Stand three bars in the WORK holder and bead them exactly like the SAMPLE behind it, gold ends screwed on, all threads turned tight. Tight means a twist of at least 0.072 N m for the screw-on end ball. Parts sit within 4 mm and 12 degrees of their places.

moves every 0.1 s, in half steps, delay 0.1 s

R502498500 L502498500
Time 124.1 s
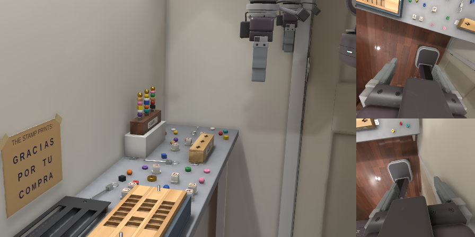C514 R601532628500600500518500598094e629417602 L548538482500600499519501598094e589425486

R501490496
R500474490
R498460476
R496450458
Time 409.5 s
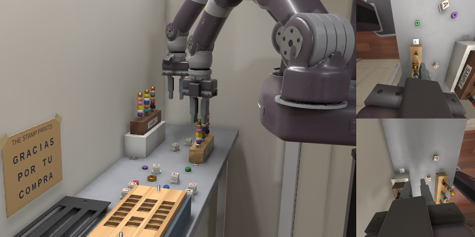C514 R501575611500600500599500484026e538470575 L518583554500600500406500534022e539483503

L502498498500570500500
L502498498502610500500
L502498498502618500500
L502498498502616500500
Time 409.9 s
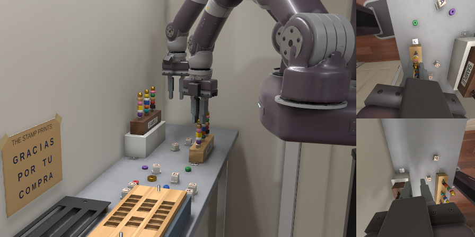C514 R501574611500600500599500484026e538470575 L518583554500600500420500560015e539483503

L502498498502616502500
L502498498502616502500
L502498498502618500500
L502498498500616500500
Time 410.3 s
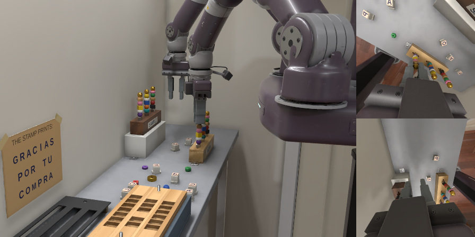C514 R501574611500600500599500484026e538470575 L518583554500600500497500600015e539483503

L500498498500616500500
L502498498502616500500
L502498498502616500500
L502498498502616502500
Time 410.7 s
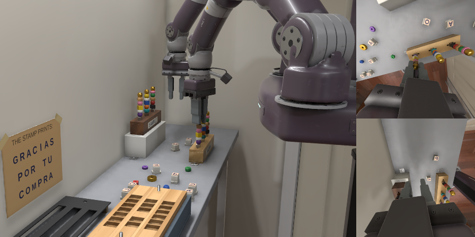C514 R501575611500600500599500484026e538470575 L518583554501600500576500565015e539483503

L502498498502618502500
L501498496502618500500
L502498498500616500500
L502498498502616502500
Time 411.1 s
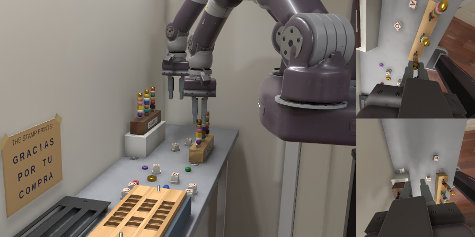C514 R501574611500600500599500484026e538470575 L518583554500600500598500482015e539483503

L502500498502616502500
L502498498502616500500
L502498498500616500500
L500498498502616502500
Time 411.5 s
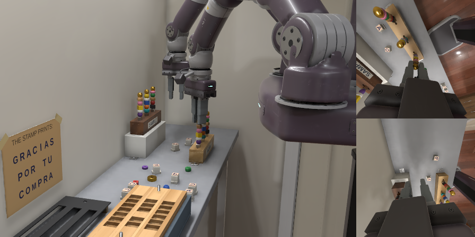C514 R501574611500600500599500484026e538470575 L518583554500600500548500412015e539483503

L502498498502616502500
L502498498502618500500
L502498498502610500500
L502498498502566500500
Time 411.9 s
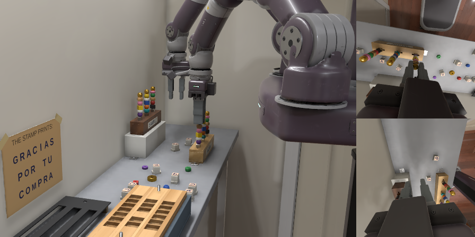C514 R501574611500600500599500484026e538470575 L518583554500600500461500408015e539483503

L502498498500522500500
hold
hold
L502498498500450502510
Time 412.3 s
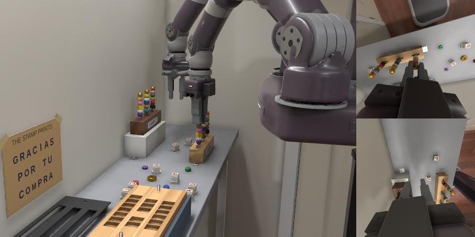C514 R501575611500600500599500484026e538470575 L518583554500600500436500423015e539483503

L502498498500400502507
L502498498500384500500
L502498498500384500500
L502498498498384500500
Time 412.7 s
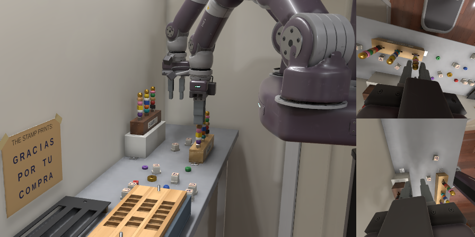C514 R501574611500600500599500484026e538470575 L518583554499600500490500400022e539483503

L502498498498384500500
L501498496500384500500
L501500496500384500500
L502498498498384500500
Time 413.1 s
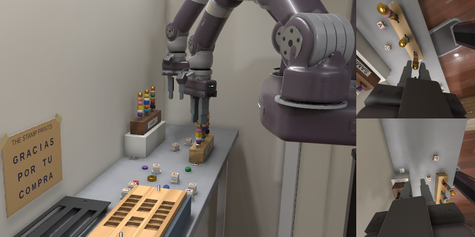C514 R501575611500600500599500484026e538470575 L518583554499600499571500430022e539483503

L502498498498384500500
L502498498500384500500
L501498496500382500500
L501498496500382500500
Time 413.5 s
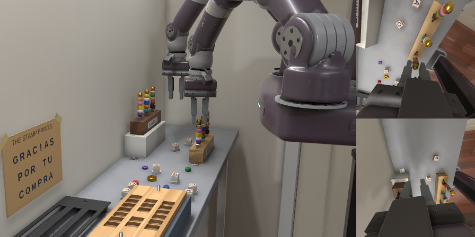C514 R501575611500600500599500484026e538470575 L518583554500600499598500522022e539483503

L502498498500384500500
L502498498500384500500
L502498498500384498500
L502498498500384498500
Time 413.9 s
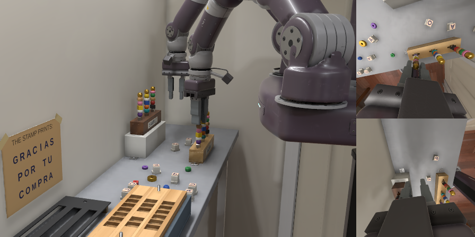C514 R501574611500600500599500484026e538470575 L518583554500600500554500584022e539483503

L502498498498384500500
L502498498498384500500
L502498500500384500500
L502498498500384500500
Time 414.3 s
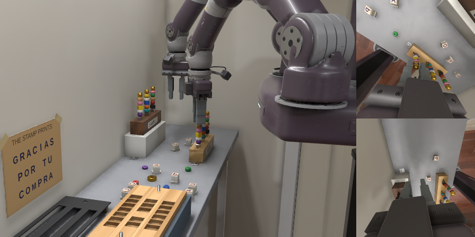C514 R501575611500600500599500484026e538470575 L518583554501600500468501595022e539483503

L502498498498384500500
L502498498498384500500
L502498498500400500489
L502498498500482500500
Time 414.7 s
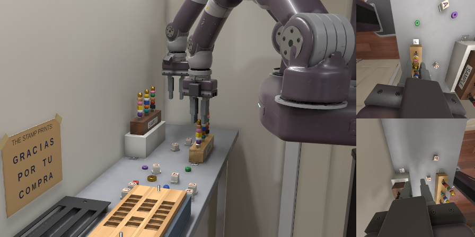C514 R501575611500600500599500484026e538470575 L518583554500600500403500526022e539483503

L502498498500570500500
L502498498502610502500
L502498498502616500500
L502498498502616500500
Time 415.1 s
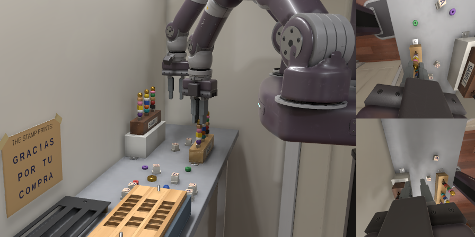C514 R501575611500600500599500484026e538470575 L518583554500600500420500560015e539483503

L502498498502616500500
L502498498502616500500
L502498498502618500500
L500498498502618500500
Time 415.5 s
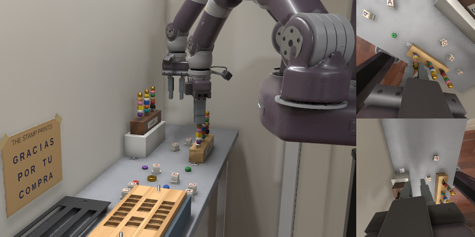C514 R501574611500600500599500484026e538470575 L518583554501600500508500600015e539483503

L502498498502616502500
L502498498502616502500
L502498498500616500500
L502498498500616500500
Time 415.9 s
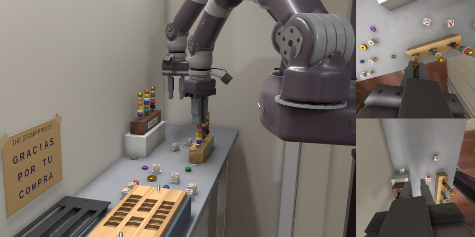C514 R501575611500600500599500484026e538470575 L518583554500600500576500565015e539483503

L502498498502616500500
L501500496502616500500
L501498496502616500500
L502498498502616502500
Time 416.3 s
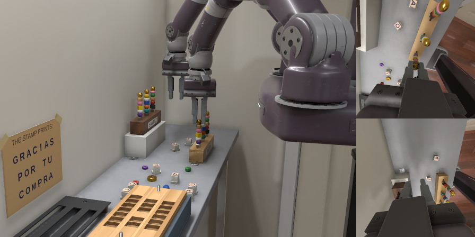C514 R501575611500600500599500484026e538470575 L518583554500600499598500482015e539483503

L502498498502618502500
L502498498500618500500
L502498498500616500500
L502498498502616500500
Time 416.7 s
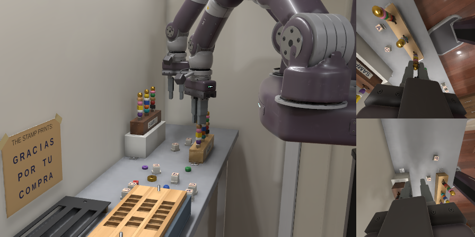C514 R501575611500600500599500484026e538470575 L518583554500600499538500407015e539483503

L502498498502616500500
L502498498502616502500
L502498500502608502500
L502498500502568500500
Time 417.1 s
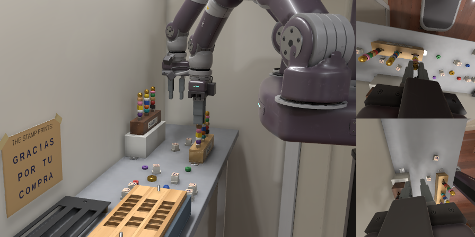C514 R501574611500600500599500484026e538470575 L518583554499600500462500408015e539483503

hold
hold
L502498498500500500500
hold
L502498498500492500510
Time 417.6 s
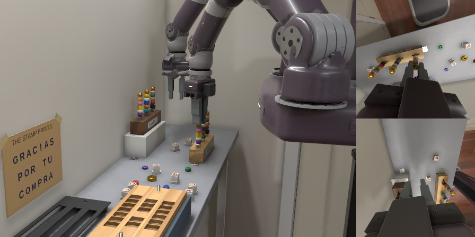C514 R501575611500600500599500484026e538470575 L518583554500600500436500423015e539483503

L502498498500450500507
L502498498500406500500
L502498498500388500500
L502498498500384500500
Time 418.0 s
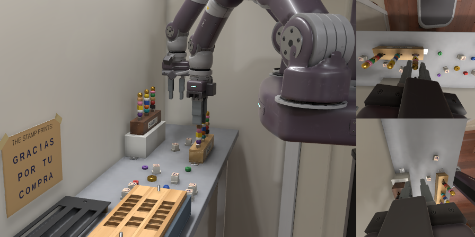C514 R501575611500600500599500484026e538470575 L518583554500600500469500405022e539483503

L502498498500384498500
L501498496500384498500
L499500496498384500500
L502500498498384500500
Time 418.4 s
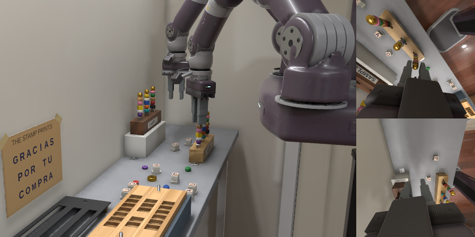C514 R501575611500600500599500484026e538470575 L518583554500600501563501422022e539483503

L502498498500384500500
L502496498500384500500
L502498498500382498500
L502500498500382498500
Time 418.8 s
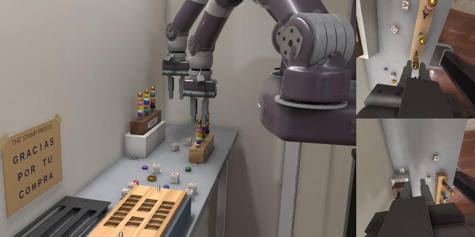C514 R501575611500600500599500484026e538470575 L518583554499600500599501488022e539483503

L502498498498384498500
L502498498498384500500
L502498498500384500500
L502498498500384500500
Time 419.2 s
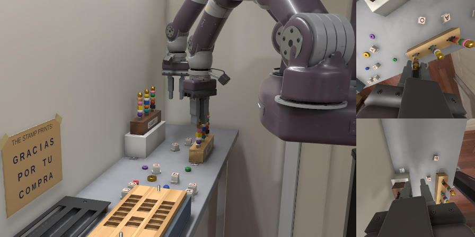C514 R501575611500600500599500484026e538470575 L518583554500600499571501570022e539483503

L502498498500384500500
L502498498500384500500
L502498498498382500500
L502498498498384500500
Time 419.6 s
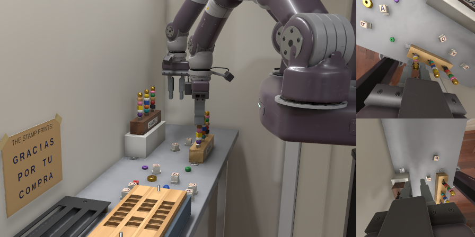C514 R501574611500600500599500484026e538470575 L518583554500600500490500600022e539483503

L502498498500384500500
L502498498500384500500
L502498498500384500500
L502498498500400500489
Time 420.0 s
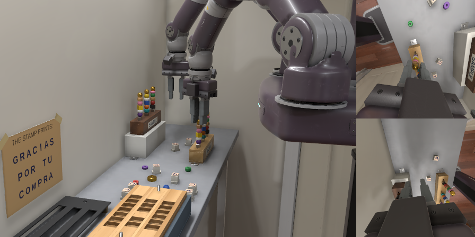C514 R501575611500600500599500484026e538470575 L518583554500600500416500555022e539483503

L502498498500482500500
L502498498500570500500
L502498498502610500500
L502498498502616500500
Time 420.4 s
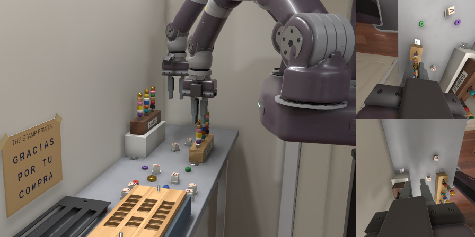C514 R501575611500600500599500484026e538470575 L518583554500600499414501551015e539483503

L501498496502616502500
L502498498502618500500
L502498498500616500500
L502498498500616500500
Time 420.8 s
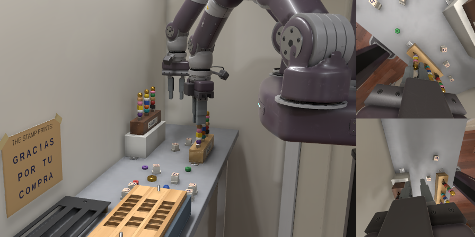C514 R501574611500600500599500484026e538470575 L518583554500600500475500597016e539483503

L502498498502618500500
L502498498502616500500
L502498498502616502500
L502498498502616502500
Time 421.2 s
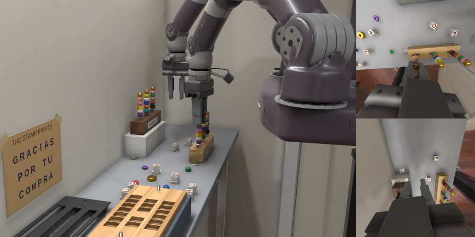C514 R501575611500600500599500484026e538470575 L518583554500600500559500580016e539483503

L502498498502616500500
L502498498500616500500
L502498498500616500500
L502498498502616500500
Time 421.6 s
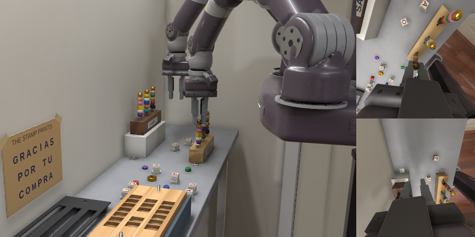C514 R501575611500600500599500484026e538470575 L518583554500600500600500504016e539483503

L502498498502616500500
L502500498502618502500
L502500498502618502500
L502498498502616500500
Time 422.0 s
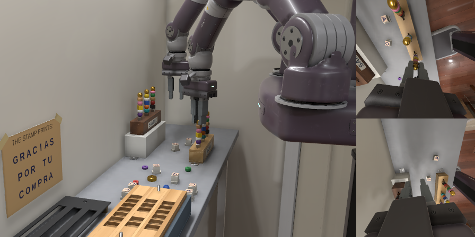C514 R501574611500600500599500484026e538470575 L518584554500600500566500425015e539483503

L502498498502616500500
L500498498502616500500
L502498498502616502500
L502498498502608502500
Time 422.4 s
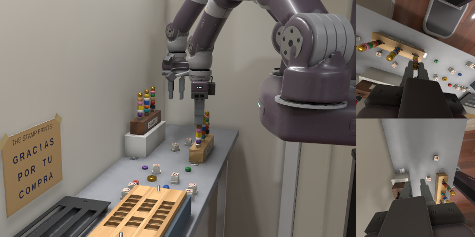C514 R501575611500600500599500484026e538470575 L518584554501600500472500404015e539483503

L502498498502568500500
L502498498500524500500
hold
hold
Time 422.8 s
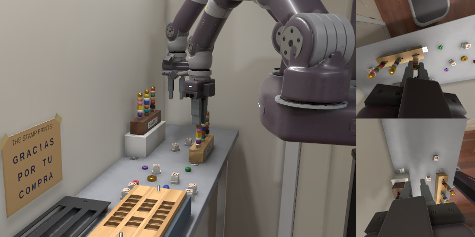C514 R501574611500600500599500484026e538470575 L518584554500600500436500423015e539483503

L502498498500452500510
L502498498500406500507
L500498498500392500500
L500498498498392500500
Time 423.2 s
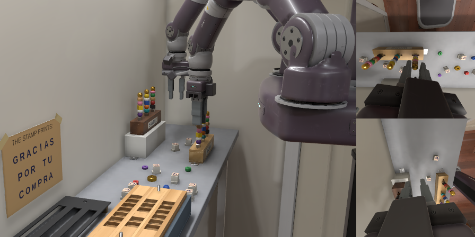C514 R501575611500600500599500484026e538470575 L518584554500600500466500406022e539483503

L502498498498390500500
L504498497498390500500
L502498498498390500500
L502498498500390500500
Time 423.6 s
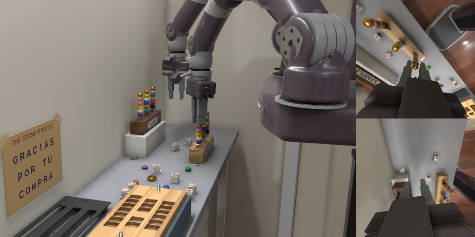C514 R501575611500600500599500484026e538470575 L518584554500600500556500417022e539483503

L502500498500390500500
L502500498498390500500
L502498498498392500500
L502498498500392500500
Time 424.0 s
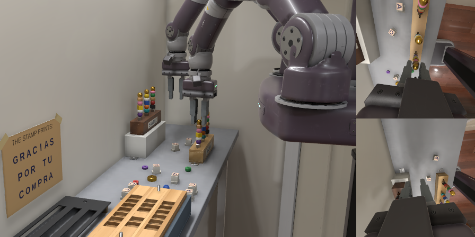C514 R501574611500600500599500484026e538470575 L518584554500600500597500477022e539483503

L501498496500390500500
L501498496500390500500
L502498498500390500500
L502498500498390498500
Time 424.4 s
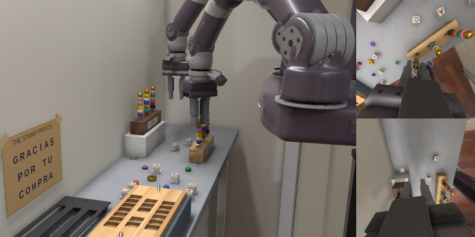C514 R501574611500600500599500484026e538470575 L518584554500600500582500557022e539483503

L502498500498392498500
L502498498500392500500
L501498496500390500500
L501498496500390500500
